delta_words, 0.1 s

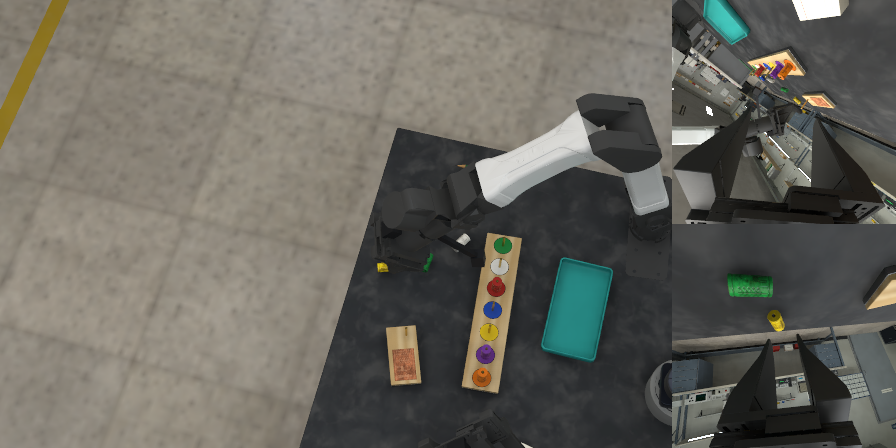R -15 1754 735, -62 78 -4, 2 -3 -100, 30. L 113 1681 416, -1 50 87, -85 45 -28, 75. Camera 1801, -6 91 42, 100 7 0

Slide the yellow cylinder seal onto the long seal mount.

R left 2 down 7 away 3 tipaway 1 ccw 1 tipleft 2 L right 0
